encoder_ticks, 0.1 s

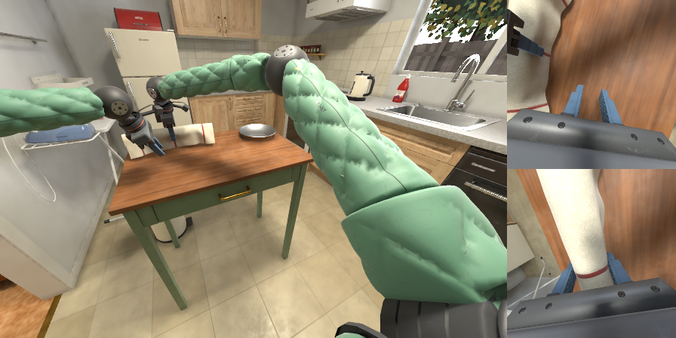R joints 114 13 -119 67 -70 70 -43, 998 3 935, 24 0 -97, -97 -2 -24, 52. L joints 110 38 -102 104 95 -62 -22, 822 53 946, 32 -31 -90, -95 -7 -31, 31. Torso joints 460. Base. Camera 146 -34 1239, 76 -35 -55, -41 -91 1
3350,2191,697,2809,1255,2847,1559,52,3302,2482,889,3234,3132,1339,1794,31,460,0,0,2048

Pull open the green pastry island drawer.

3371,2214,703,2849,1266,2866,1569,42,3329,2463,870,3316,3044,1328,1913,34,461,0,0,2048
